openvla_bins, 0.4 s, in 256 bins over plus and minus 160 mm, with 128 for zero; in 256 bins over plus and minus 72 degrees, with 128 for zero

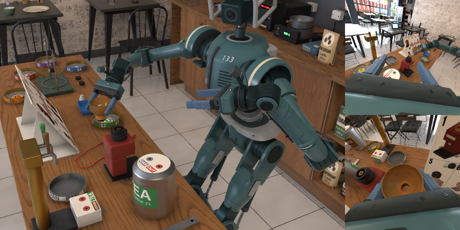R -292 -22 1534, -41 85 -34, -87 -24 43, 82. L 70 -47 1141, -90 1 44, 41 -39 83, 82. Base. Camera 934, 1 -87 -49

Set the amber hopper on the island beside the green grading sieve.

96 150 192 128 134 132 172 62 167 143 128 125 117 190 128 128 128
